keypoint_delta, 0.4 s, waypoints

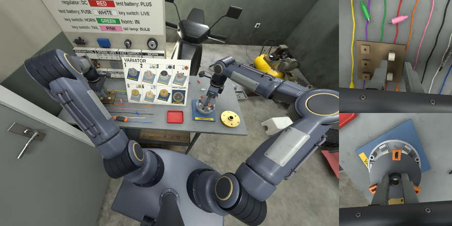R 240 540 432, 0 100 0, 45 0 89, 20. L -434 584 511, 0 100 0, 2 0 -100, 28. Base. Head 17 59. Camera 676, 0 85 52, 100 0 0

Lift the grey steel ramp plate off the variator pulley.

R529492509502499506497499496 L500500500 B500500500
